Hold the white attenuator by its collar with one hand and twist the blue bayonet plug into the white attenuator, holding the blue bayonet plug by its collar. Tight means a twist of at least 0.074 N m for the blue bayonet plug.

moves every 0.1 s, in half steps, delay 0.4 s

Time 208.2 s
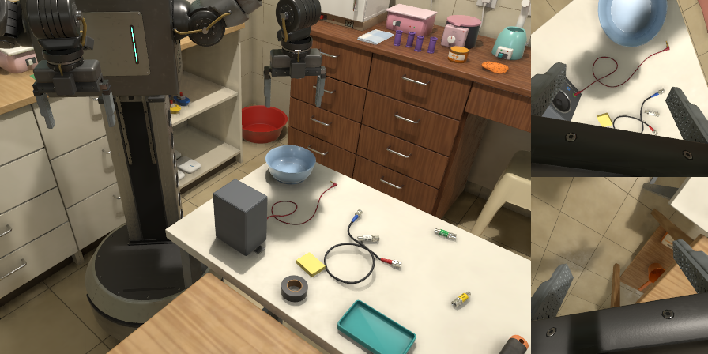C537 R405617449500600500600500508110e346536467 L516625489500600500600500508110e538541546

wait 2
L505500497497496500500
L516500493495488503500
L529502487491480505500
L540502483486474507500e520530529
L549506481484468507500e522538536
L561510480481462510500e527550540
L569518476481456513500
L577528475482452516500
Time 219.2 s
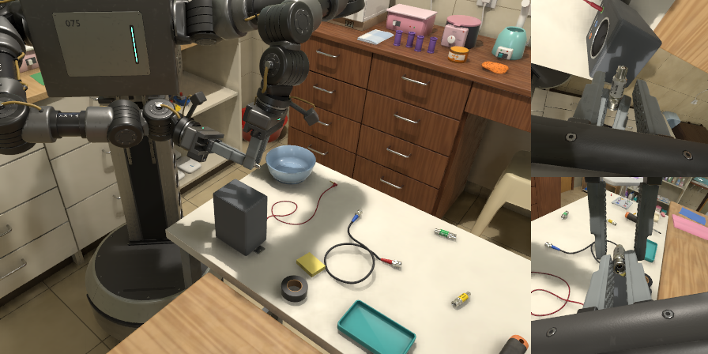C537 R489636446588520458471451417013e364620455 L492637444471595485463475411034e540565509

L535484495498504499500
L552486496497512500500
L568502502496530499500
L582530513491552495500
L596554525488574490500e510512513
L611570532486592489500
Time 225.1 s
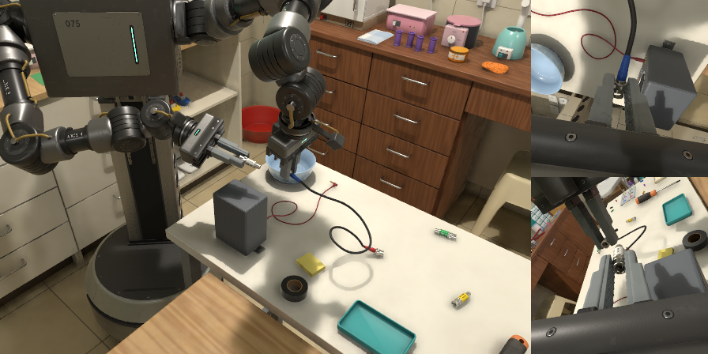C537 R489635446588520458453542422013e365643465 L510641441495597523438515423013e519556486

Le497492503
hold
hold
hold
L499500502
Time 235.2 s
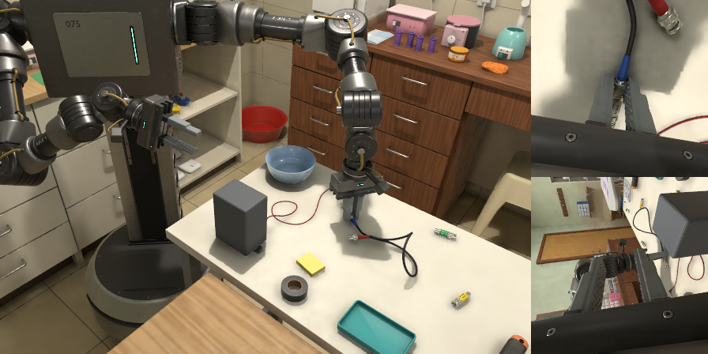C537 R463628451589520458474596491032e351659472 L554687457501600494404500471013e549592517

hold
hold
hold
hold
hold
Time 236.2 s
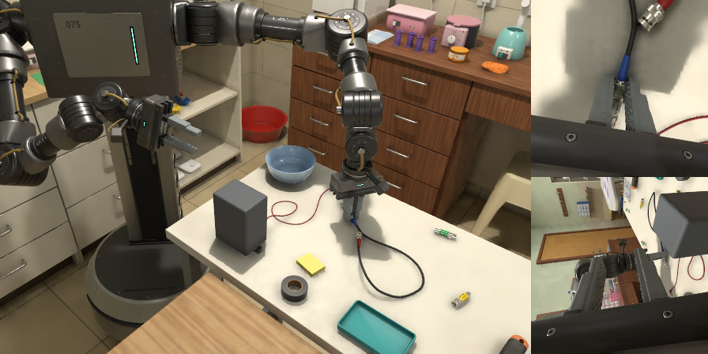C537 R463628450589520458474596491032e351659472 L554687457501600494404499471013e549592517

hold
hold
L500498500
L500488500
L500474500
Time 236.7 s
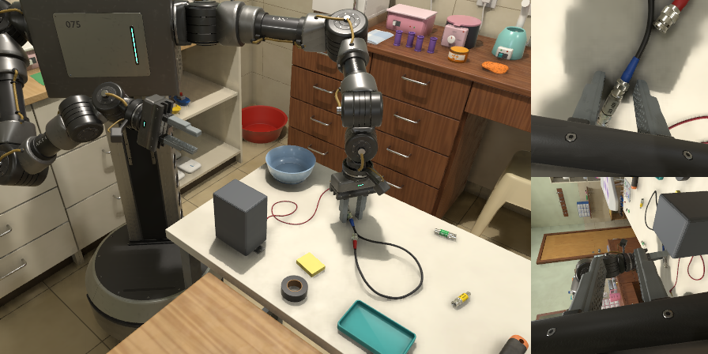C537 R463628450589520458474596491032e351659472 L554687457501600494404499471032e549592517

L499446502
L499422502
L498406499
L498406499
L498424499
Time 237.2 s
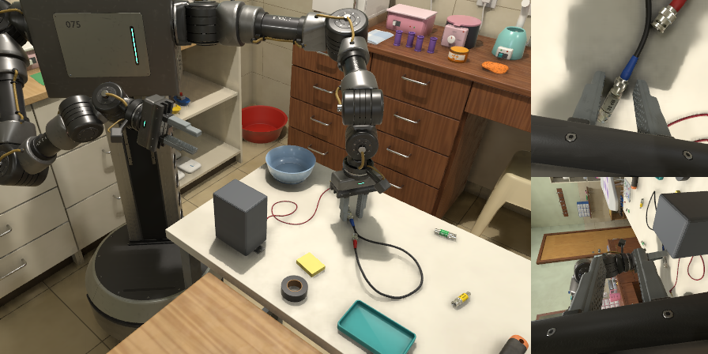C537 R463628450589520458474596491032e351659472 L554685457501600494404499471032e549592517

L500450500e497472500
L500476500
L500490500
hold
hold
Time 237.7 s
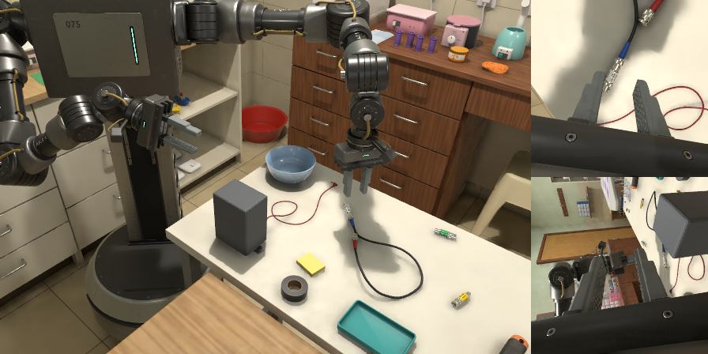C537 R463628450589520458474596491032e351659472 L554665457501600493404499471032e549585520

hold
hold
hold
hold
hold
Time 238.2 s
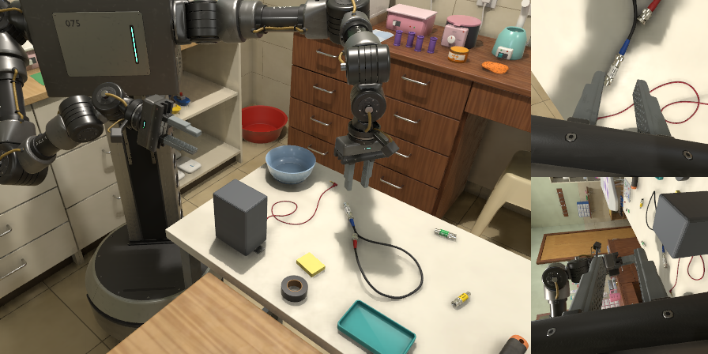C537 R463628450588520458474596491032e351658472 L554662457501600494404499471032e549583520

hold
hold
hold
hold
hold
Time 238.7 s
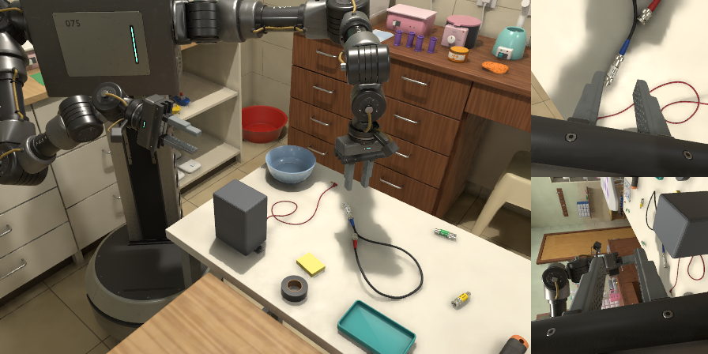C537 R463628450589520458474596491032e351658472 L554662457501600494404499471032e549583520

done
